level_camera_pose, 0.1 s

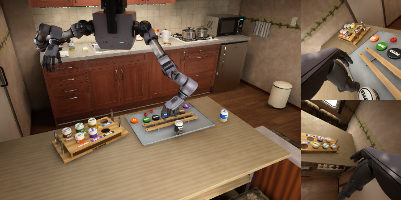R -596 482 1322, 0 100 0, -10 0 -99, 96, tips 15 -12 123, 26 105 124, 5 106 125, -16 106 122, -40 102 103. L 124 710 1100, 0 100 0, 94 0 33, 59, tips 15 -10 124, 24 -84 125, 5 -84 126, -11 -40 66, -27 -37 59. Base. Camera 1673, 0 48 88, 100 -1 0
R351621580500600500490500401096t500500500i500500500m500500500r500500500l500500500 L531678525500600500594500533059t500500500i500500500m500500500r500500500l500500500 B500500500

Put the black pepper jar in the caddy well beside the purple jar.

L542678528500600500594500533059l500499499
